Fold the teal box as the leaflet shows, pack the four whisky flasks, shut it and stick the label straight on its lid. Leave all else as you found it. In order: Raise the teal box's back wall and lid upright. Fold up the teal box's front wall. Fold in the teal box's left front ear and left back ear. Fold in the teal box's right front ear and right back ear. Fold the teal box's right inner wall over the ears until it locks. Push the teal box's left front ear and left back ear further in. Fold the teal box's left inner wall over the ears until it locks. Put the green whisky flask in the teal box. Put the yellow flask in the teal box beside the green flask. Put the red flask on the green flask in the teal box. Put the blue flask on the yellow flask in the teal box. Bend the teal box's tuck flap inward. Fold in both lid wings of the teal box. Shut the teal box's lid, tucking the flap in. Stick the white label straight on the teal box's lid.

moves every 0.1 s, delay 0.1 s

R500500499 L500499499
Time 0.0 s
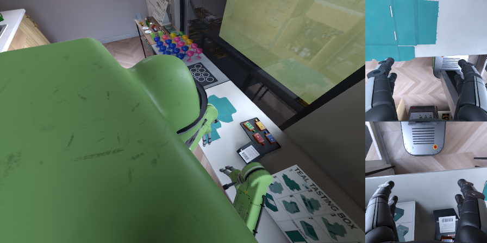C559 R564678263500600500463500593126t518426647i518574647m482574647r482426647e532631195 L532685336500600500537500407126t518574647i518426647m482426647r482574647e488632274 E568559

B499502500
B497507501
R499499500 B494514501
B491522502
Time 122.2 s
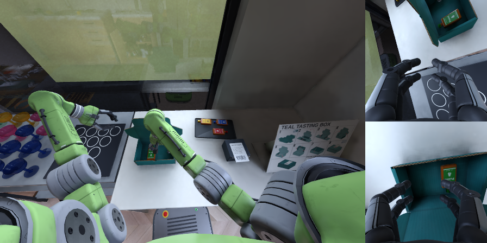C552 R475657326499600500400499509060t519462646i518538647m482538647r482462646e525610271 L404630349545585528471543415021t519519647i518481647m482481647r482519646e422596272 E493552

R569496500499512499500
R568497500500513499500
R568499501500515499500
R568501503499516499500
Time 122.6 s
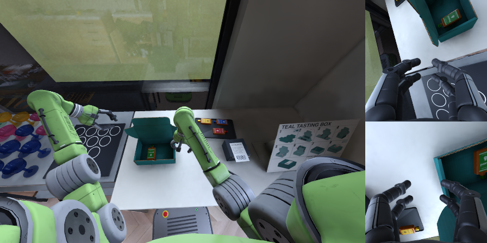C552 R504655326498600501404498528060t519462646i518538647m482538647r482462646e540611261 L404630349545585528471543415021t519519647i518481647m482481647r482519646e421595273 E493552

R564501512499518498500
R556501525500522498500
R548501538500525499500
R540501548500528499500
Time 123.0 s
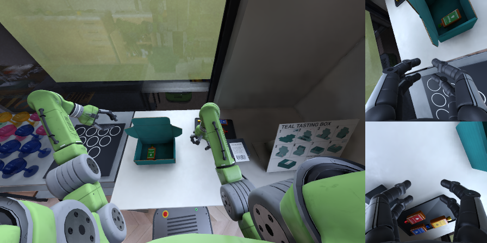C552 R530655334499600500417499555060t519462646i518538647m482538647r482462646e545611260 L404630350545585528471543415021t519519647i518481647m482481647r482519646e421595273 E493552

R531502555501530499500
R522504558501532499500
R514505558501533499500
R507506557502533499500
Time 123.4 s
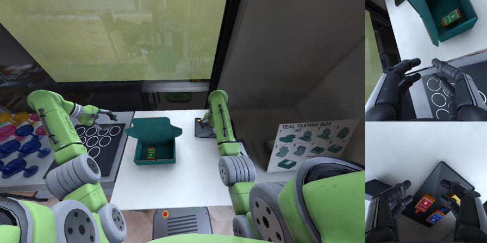C552 R542657358500600499450501587060t519462646i518538647m482538647r482462646e546608280 L404630349545585528471543415021t519519647i518481647m482481647r482519646e421595272 E493552

R503510555502532499500
R503514551502529500500
R504520544502523500500
R505527537502517500500
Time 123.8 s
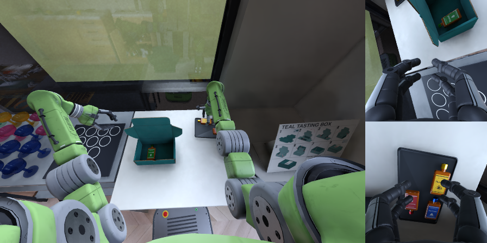C552 R543662381500600499492501600060t519462646i518538647m482538647r482462646e546601302 L404630349545585528471543415021t519519647i518481647m482481647r482519646e422595272 E493552

R504523525502511500500
R503510511
Re499514499
hold
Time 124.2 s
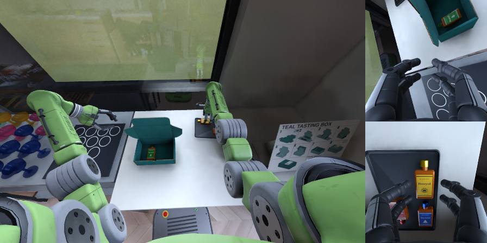C552 R545670390500600499506501600060t519462646i518538647m482538647r482462646e546598313 L404630349545585528471543415021t519519647i518481647m482481647r482519646e421595271 E493552

R500500498
hold
hold
hold
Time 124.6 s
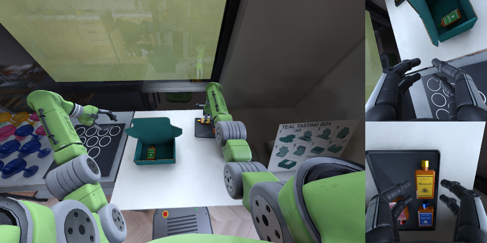C552 R545670390500600500506500600060t519462646i518538647m482538647r482462646e546601313 L404630349545585528471543415021t519519647i518481647m482481647r482519646e421595272 E493552

R500500499
R500500499
hold
hold
hold
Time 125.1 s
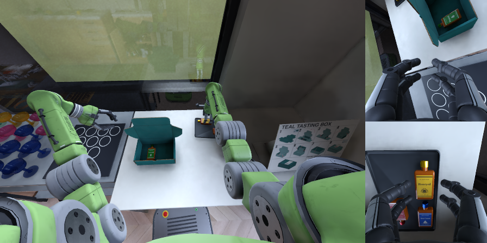C552 R544670390500600500506500600060t519462646i518538647m482538647r482462646e546601313 L404630349545585528471543415021t519519647i518481647m482481647r482519646e421595272 E493552

R500506498500502500500t500506500i500494500m500494500r500506500
R500513496500503500500t500511500i500489500m500489500r500511500
R500515496500502500500t500505499i500492499m500492499r500507499
R500513498t500501500i500499500m500499500r500501500
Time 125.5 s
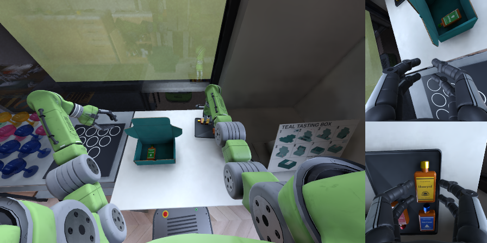C552 R544674389500600500508500600046t519469646i518532647m482531647r482469646e546602313 L404630349545585528471543415021t519519647i518481647m482481647r482519646e421595272 E493552

R500509499t500501500i500498500m500498500r500501500
Rt500511498i500485497m500486497r500514497
R501502499t500519496i500475493m500475493r500526493
R501499498t500523493i500470489m500470489r500531489
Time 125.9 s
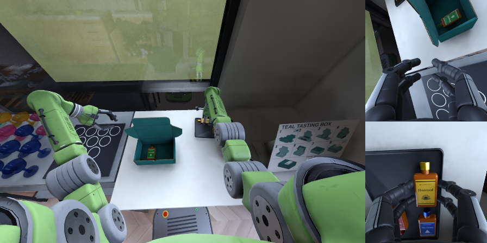C552 R544677390500600500509500600043t519470646i518529646m482529646r482469646e546603313 L404630349545585528471543415021t519519647i518481647m482481647r482519646e421595272 E493552

R500484495500499500500r500530490e500504495 Le499499501
R500468490500495500500t500521493i500470489
R499464477501488500500
R498469462500480500500
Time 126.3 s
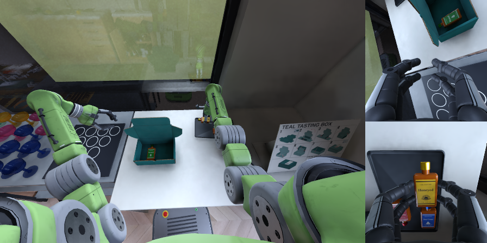C552 R544669386500600500503500600042t519471646i518529646m482529646r482471646e546604309 L404630349545585528471543415021t519519647i518481647m482481647r482519646e421595271 E493552

R498476449499474500500
R497480443499470500500
R496483441499468500500e500513451 Le499499502
R494484442499468500500
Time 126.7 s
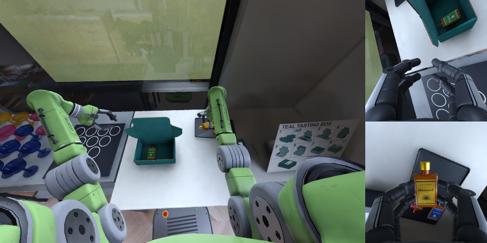C552 R542659365500600501464499593042t519471646i518529646m482529646r482471646e546609291 L404629349545585528471543415021t519519647i518481647m482481647r482519646e421595272 E493552

R487488444499470500500
R479492446498471500500
R472496448498472500500
R466498452499473500500
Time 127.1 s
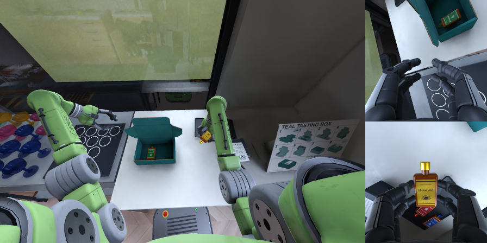C552 R535655341500600501427499568042t519471646i518529646m482529646r482471646e545613269 L404630349545585528471543415021t519519647i518481647m482481647r482519646e421595272 E493552

R460499462499475500500
R454500474498477500500
R447500487499480500500
R441500496499482501500
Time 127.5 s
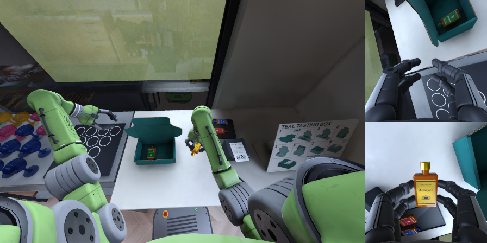C552 R517655327501600501407500538042t519471646i518529646m482529646r482471646e544613258 L404630350545585528471543415021t519519647i518481647m482481647r482519646e421595273 E493552

R439499501499483501500
R440499503500484501500
R440500505500485501500
R441501507500486501500
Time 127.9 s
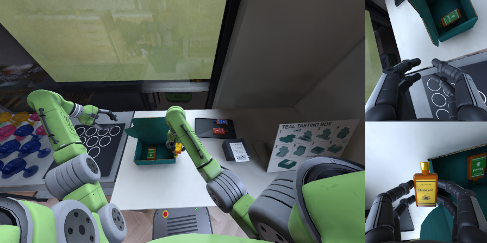C552 R490656328501600500401501514042t519471646i518529646m482529646r482471646e535612265 L404630349545585528471543415021t519519647i518481647m482481647r482519646e422595272 E493552

R449509507501487501500
R460519505501490502500
R476532503501494502500
R490541501
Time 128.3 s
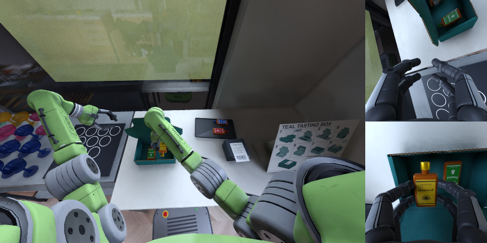C552 R470662330501600500400501497042t519471646i518529646m482529646r482471646e523612274 L404630349545585528471543415021t519519647i518481647m482481647r482519646e422595272 E493552

R498538500501499501500
R501528499
R501515499
hold
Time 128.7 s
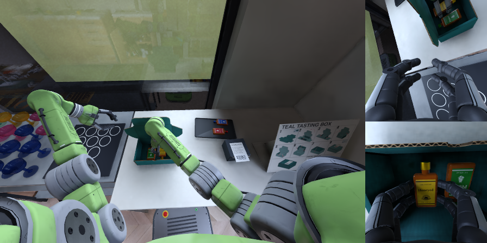C552 R469677331500600500400500496042t519471646i518529646m482529646r482471646e522619275 L404630349545585528471543415021t519519647i518481647m482481647r482519646e422595272 E493552

hold
R501501500t500516495i500477493m500477493r500523493
Rt500505499i500492499m500492499r500508499
R501500499t500499500i500501500m500501500r500499500
Rt500499500i500501500m500501500r500499500
Rt500499500i500502500m500502500r500499500
Rt500498500i500502500m500502500r500498500
Rt500495500i500506500m500506500r500495500
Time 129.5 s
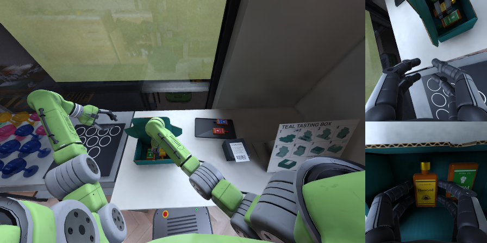C552 R469677331500600500400500496046t519468646i518531646m482531646r482468646e522619275 L404630350545585528471543415021t519519647i518481647m482481647r482519646e422595272 E493552

Rt500493500i500508500m500508500r500493500
Rt500495500i500509500m500508500r500495500
Ri500507500m500503500
R501498500i500502500
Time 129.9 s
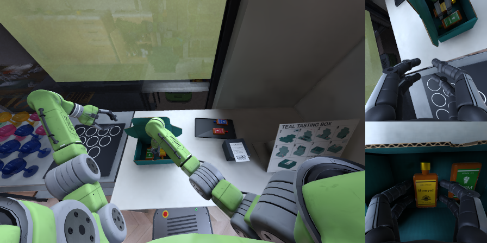C552 R469678331500600500400500496059t519462646i518537646m482538646r482463646e522619274 L404630349545585528471543415021t519519647i518481647m482481647r482519646e422595272 E493552

R501493500i500499500
R502486499
R504472498500501500500
R509459497500503500500
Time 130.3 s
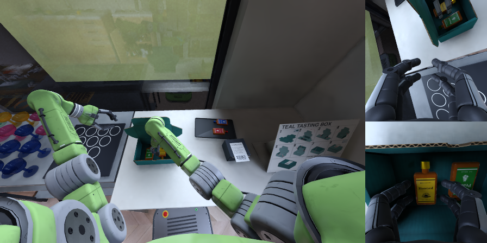C552 R469675331500600500400500496061t519462646i518539646m482539646r482462646e522618274 L404630349545585528471543415021t519519647i518481647m482481647r482519646e422595272 E493552

R524459495500507500500
R540467492499511500500
R554478490499515500500e529495481
R564487490499517500500e532504477
